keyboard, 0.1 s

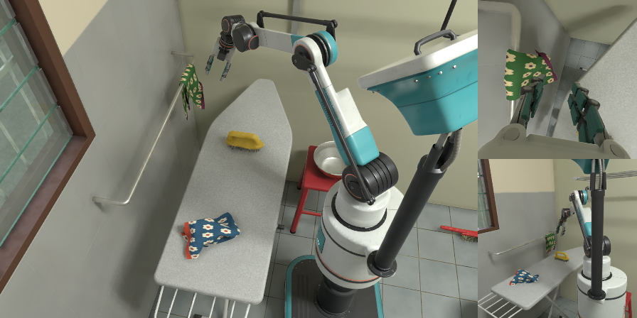R -129 1134 1439, -33 94 8, 92 34 -21, 55. Camera 2213, -2 77 64, 100 3 0

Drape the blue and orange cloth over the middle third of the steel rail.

> a1 f1 s9
